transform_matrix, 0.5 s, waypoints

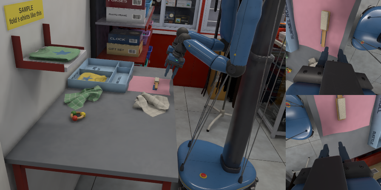R 379 -141 912, 26 0 -97, 97 1 26, 34. L 378 40 912, 26 1 -96, -96 0 -26, 33. Base. Camera 448 1448 1443, 5 -90 -43, -99 -9 7
right matrix: -0.008 0.965 0.261 0.379 1.000 0.008 0.002 -0.141 0.000 0.261 -0.965 0.912; gripper: 0.034
left matrix: 0.002 -0.965 0.264 0.378 -1.000 0.000 0.006 0.040 -0.006 -0.264 -0.965 0.912; gripper: 0.033
base: 0.000 0.000 0.000

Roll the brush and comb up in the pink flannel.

right matrix: -0.008 0.979 0.204 0.379 1.000 0.008 0.000 -0.131 -0.002 0.204 -0.979 0.899; gripper: 0.031
left matrix: 0.002 -0.978 0.207 0.380 -1.000 -0.001 0.004 0.053 -0.004 -0.207 -0.978 0.899; gripper: 0.030
